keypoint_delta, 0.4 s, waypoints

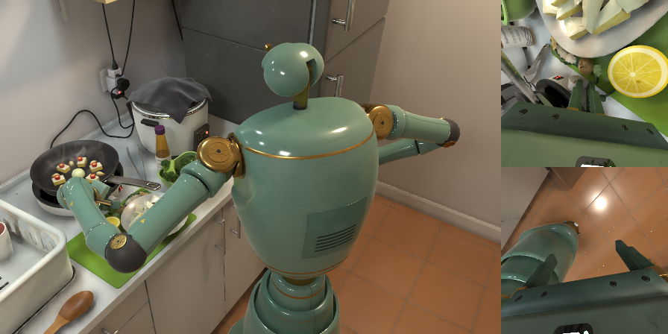R 392 1158 1252, 0 100 0, 91 0 41, 110. L -429 971 1042, 14 77 62, -44 61 -66, 9. Base. Camera 1869, 1 61 79, 100 -1 0

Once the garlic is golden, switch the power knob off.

R500500500 L499503499498503497502498503 B500500500
